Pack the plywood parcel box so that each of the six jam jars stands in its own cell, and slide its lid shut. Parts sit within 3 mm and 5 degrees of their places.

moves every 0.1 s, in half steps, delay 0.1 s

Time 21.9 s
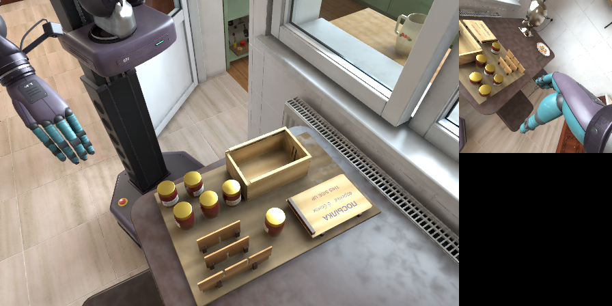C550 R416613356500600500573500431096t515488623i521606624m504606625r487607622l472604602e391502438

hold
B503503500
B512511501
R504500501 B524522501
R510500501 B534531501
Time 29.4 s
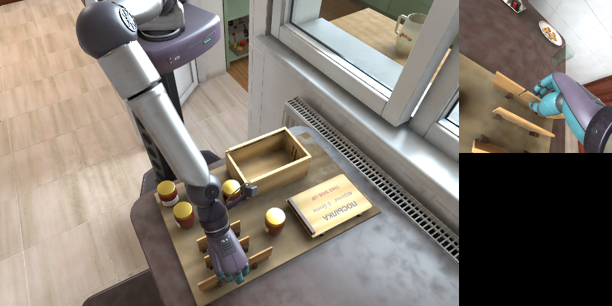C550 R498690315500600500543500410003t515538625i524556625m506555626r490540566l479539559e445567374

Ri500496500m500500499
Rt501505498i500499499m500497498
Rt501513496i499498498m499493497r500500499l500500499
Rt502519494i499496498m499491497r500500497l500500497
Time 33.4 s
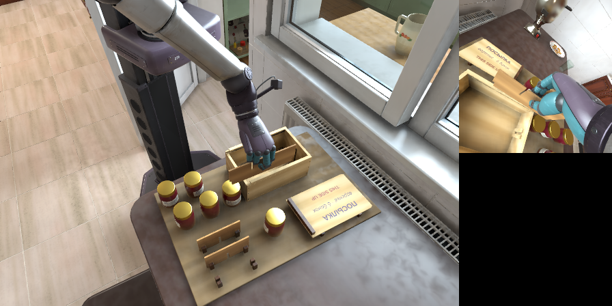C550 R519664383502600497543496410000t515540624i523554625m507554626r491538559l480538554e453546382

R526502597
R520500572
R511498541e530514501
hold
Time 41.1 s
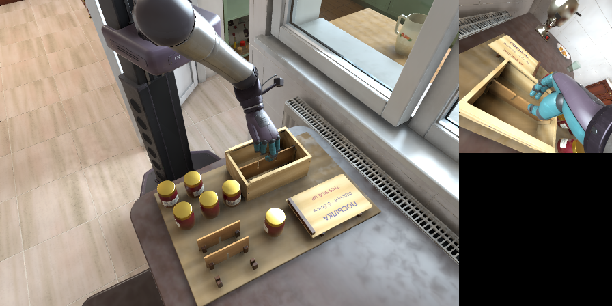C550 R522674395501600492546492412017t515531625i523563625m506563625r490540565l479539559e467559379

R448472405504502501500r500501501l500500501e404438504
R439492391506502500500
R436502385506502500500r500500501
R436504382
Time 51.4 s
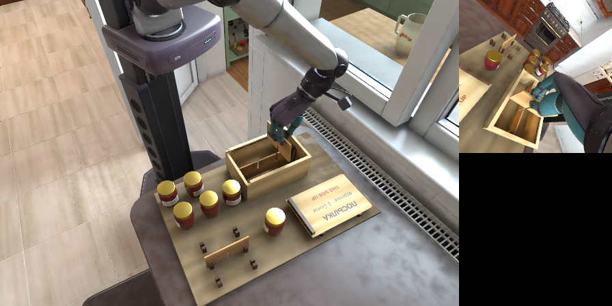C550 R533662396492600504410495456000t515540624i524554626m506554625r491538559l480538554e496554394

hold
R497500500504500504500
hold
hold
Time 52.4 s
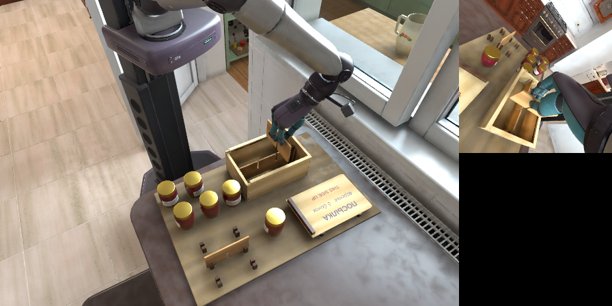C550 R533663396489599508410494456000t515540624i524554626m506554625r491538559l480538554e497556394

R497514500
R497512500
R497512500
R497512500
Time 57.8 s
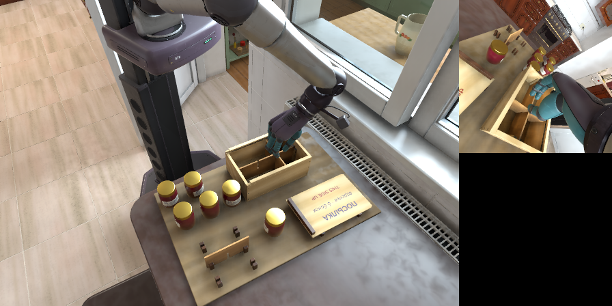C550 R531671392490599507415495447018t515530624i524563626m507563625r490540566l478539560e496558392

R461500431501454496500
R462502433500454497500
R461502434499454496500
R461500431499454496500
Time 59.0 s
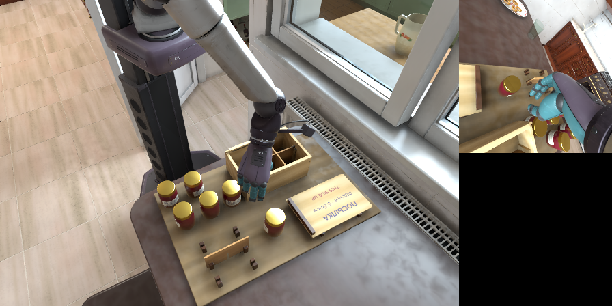C550 R512672356494600501482500402018t515530624i524563626m507563625r490540566l478539560e468545385

R462502433500454494500e435494487
R462502433500454494500e432498487
R461500431500454494500e431502488
R461502431499454496500e431506488
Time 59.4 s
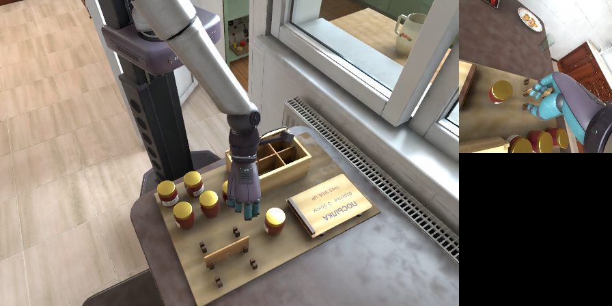C550 R505673344497600500510501401018t515530624i524563626m507563625r490540566l478539560e457544383

R462504433499454496500e431514488
R462508436501456496500e430524486
R468520447501464496500e436536483
R477534466500476497500e453546480
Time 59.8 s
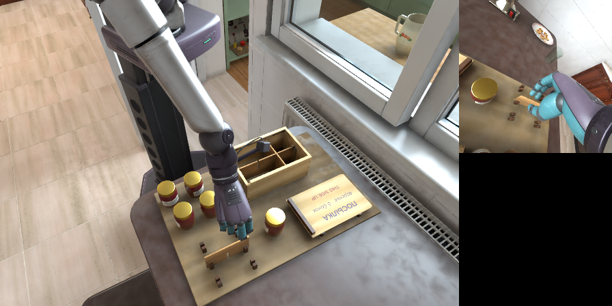C550 R499674333499600500536501407018t515530624i524563626m507563625r490540566l478539560e446547381

R488536483
R496524496
hold
hold
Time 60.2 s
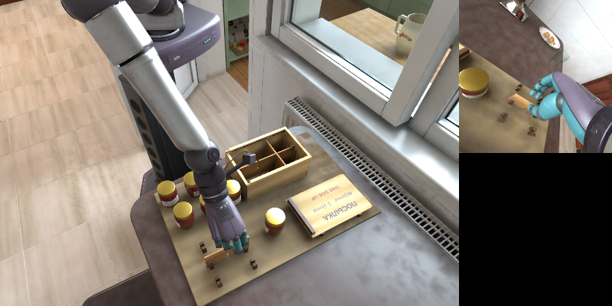C550 R497679329500600500543500410018t515530624i524563626m507563625r490540566l478539560e443553379

hold
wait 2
R501498504
hold
hold
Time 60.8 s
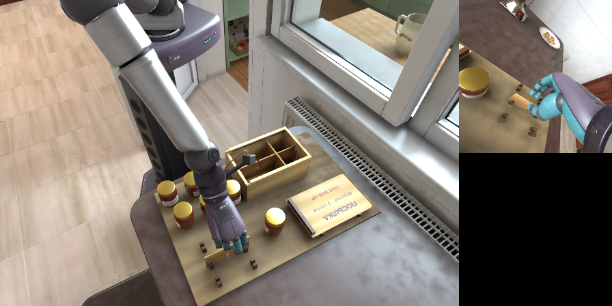C550 R497679329500600500543500410018t515530624i524563626m507563625r490540566l478539560e442553378

hold
R500516503500498500500
R500534503
R500546503
R500542500
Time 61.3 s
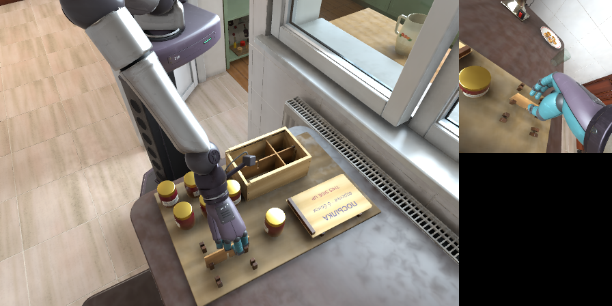C550 R497682330500600500544500410018t515530624i524563626m507563625r490540566l478539560e442555378

R499528501
R499514501
hold
hold
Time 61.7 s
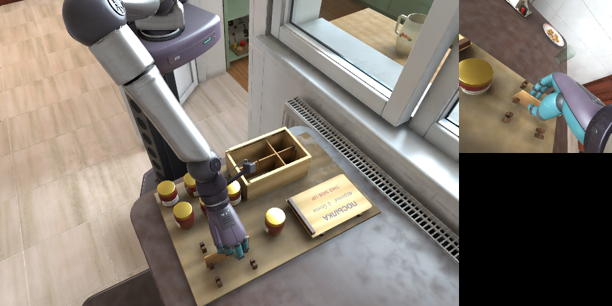C550 R497688329500600500544500410018t515530624i524563626m507563625r490540566l478539560e441561376

hold
Rt500505500i500494500m500496500
hold
Ri500494500m500495500
Rt500504500i500494500m500495500
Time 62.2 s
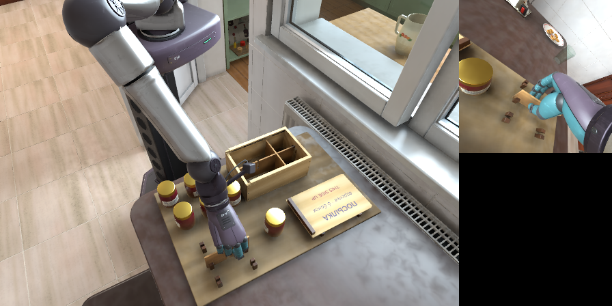C550 R497688329500600500544500410010t515534624i524558626m507559625r490540566l478539560e441561376

Rt500504500i500494500m500495500
Rt500504500i500494499m500495500
Rt500504500i500498499m500495500
Rt500503499i499496499m499499500
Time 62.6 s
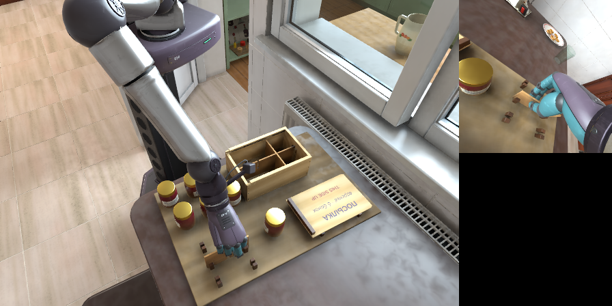C550 R497688329500600500544500410001t515537625i524554626m507554626r490540566l478539560e441561376

Rt501510496i498493497m499497497r500501498l501500498
Rt502516493i497490496m499494495r500500497
Rt502517494l501501497
Rt502516494i498490496m500493497r500500497
Rr500500497l501500497
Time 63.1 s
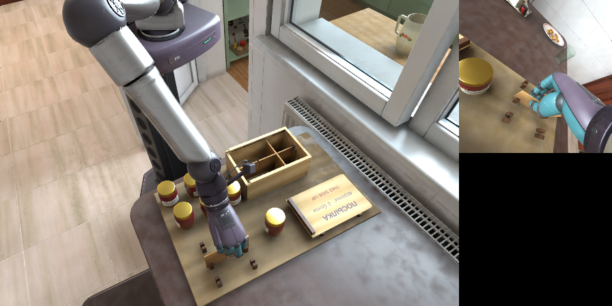C550 R497688329500600500544500410000t515539624i523553626m506553624r490540563l479540557e441561376

Rr500500497l500500498
R500498503m499494497r500500497l500500498
Rr500501497l500500498
hold
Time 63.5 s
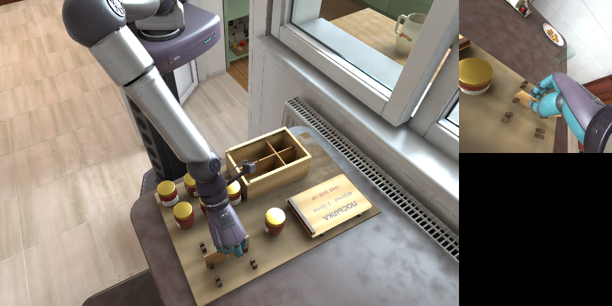C550 R497688329500600500544500410000t515539624i525553626m507553625r490540560l479540554e441561376

Ri497492497r500498499l501498500
hold
hold
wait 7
R500478503
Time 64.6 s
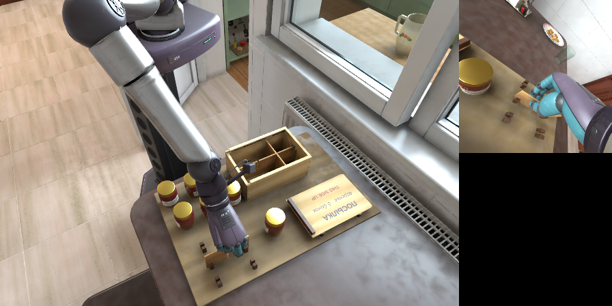C550 R497688329500600500544500410000t515539624i524553626m506553625r490538559l479538554e441561376

R499454501
R499428501
R500410503e512418531
R502392507500504500500e522400543
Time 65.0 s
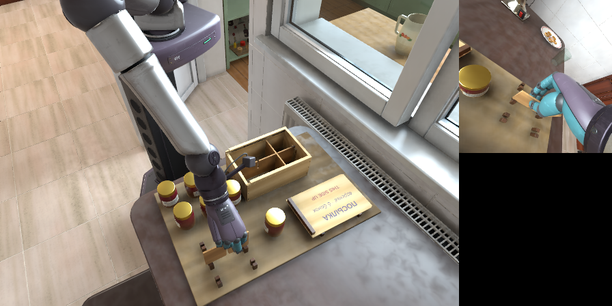C550 R497678329500600500544500410000t515539624i524553626m506553625r490538559l479538554e443551379

R504384513500508500500e535390556
R509410528500520500500e549408553
R515446545500532500500
R519478558500540500500
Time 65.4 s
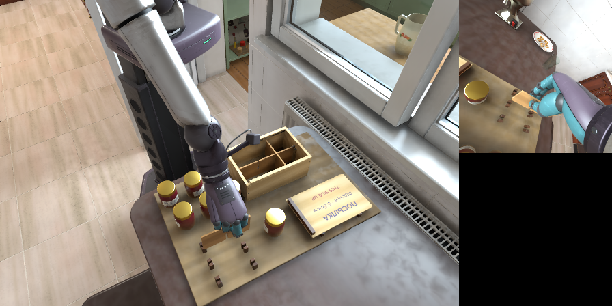C550 R499662333500600500535500406000t515539624i524553626m506554625r490538559l479538554e449536387

R519492560499544501500
R519498563499546501500
R519500563499546501500
R519500563499546501500
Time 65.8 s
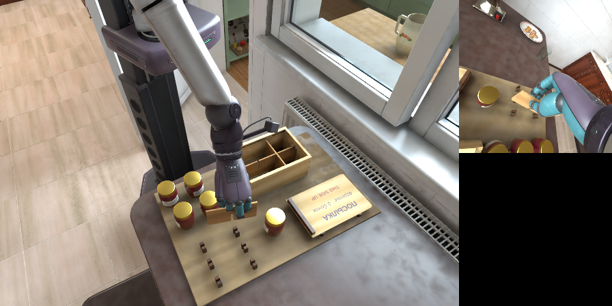C550 R503661344500600499508499400000t515539624i524553626m506554625r490538559l479538554e458533390

R518500562499546501500e547504506
R519500563499544501500
R519500563499544501500
R521500562499544501500
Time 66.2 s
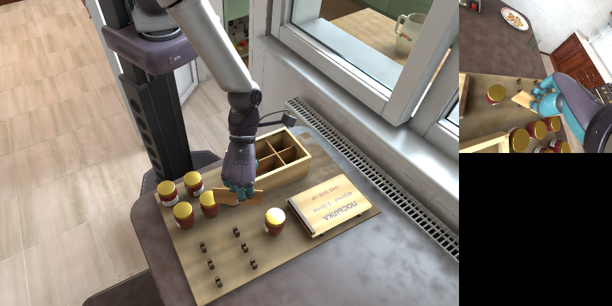C550 R506661354499600498481498402000t515539624i524553626m506554625r490538559l479538554e466533391

R521500562499546501500
R518500562500546500500
R518500562500546500500
R519500560499546501500
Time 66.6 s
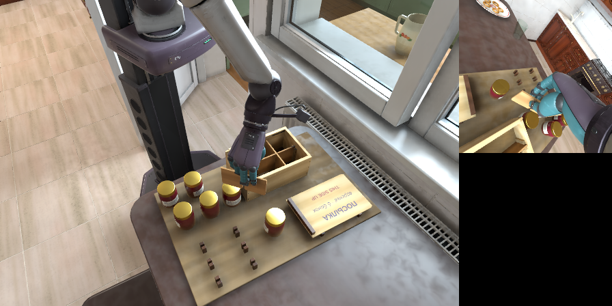C550 R510661364499600498455497411000t515539624i524553626m506554625r490538559l479538554e474535393

R519500560499546501500
R521502562500544503500
R519500563501544501500
R518500562500544500500
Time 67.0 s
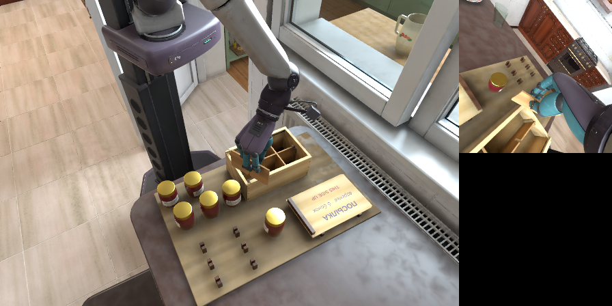C550 R514662375497600498433496426000t515539624i524553626m506554625r490538559l479538554e482539394

R518500562500546500500
R518500559499544501500
R519500555499540501500
R515500545500534500500
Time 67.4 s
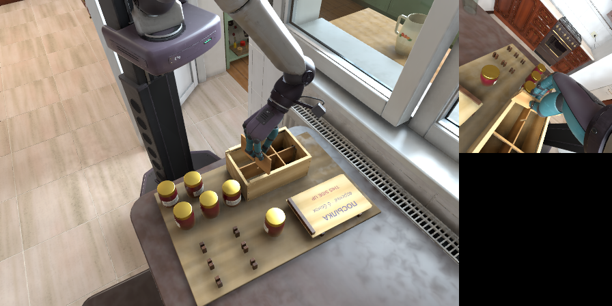C550 R517662385496600498416496446000t515539624i524553626m506554625r490538559l479538554e488542395

R508500532500524500500
R503498520500514500500
hold
hold
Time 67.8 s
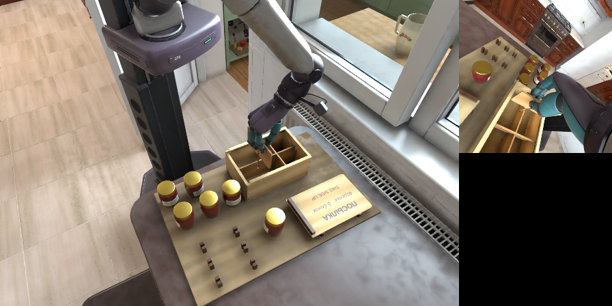C550 R519662389496600498410495456000t515539624i524553626m506554625r490538559l479538554e490543395

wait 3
R497500497
R496500496
hold
hold
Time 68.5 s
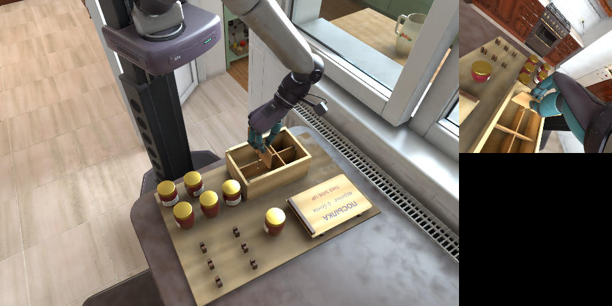C550 R519662389496600498410495456000t515539624i524553626m506554625r490538559l479538554e490543395

hold
R499500501500502500500
R499500501500504500500
R499502501501506501500
R497506500500506503500
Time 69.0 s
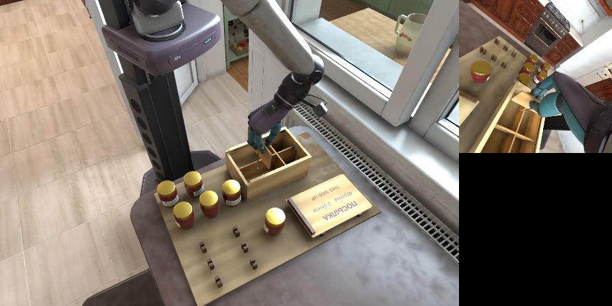C550 R519662389496600498409495458000t515539624i524553626m506554625r490538559l479538554e490544395

R497508500
R497510500
R496512501
R496512501
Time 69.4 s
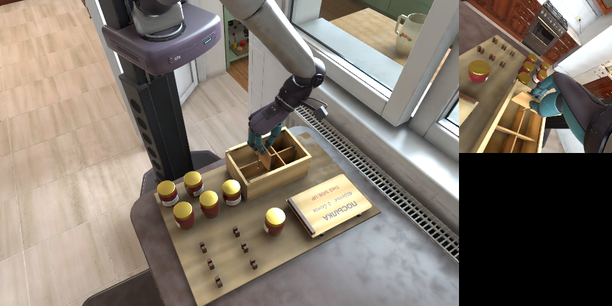C550 R518664389494600498409494459000t515539624i524553626m506554625r490538559l479538554e491546395

R497512500
R497512500
R500514500
R500514500
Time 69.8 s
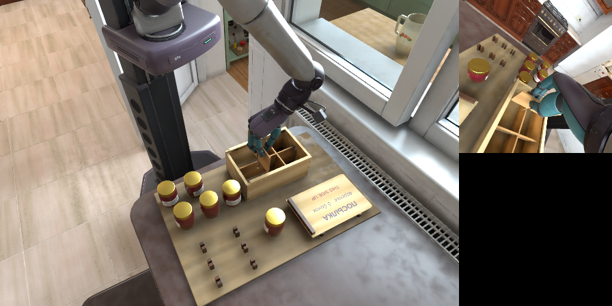C550 R518666389494600498409494459000t515539624i524553626m506554625r490538559l479538554e492548394

R500512500
R497512500
R497512500
R499514501
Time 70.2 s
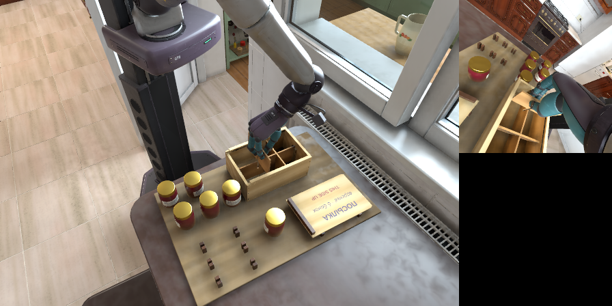C550 R518669389494600498409494459000t515539624i524553626m506554625r490538559l479538554e493549394

R499514501
R499512501
R497512500
R497512500
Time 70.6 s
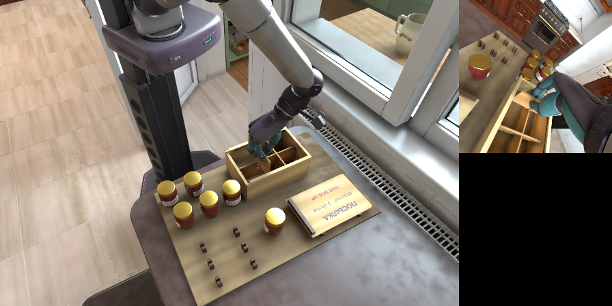C550 R519671389494600498409494459000t515539624i524553626m506554625r490538559l479538554e494551394

R497514500
R497512500
R497512500
R497512500
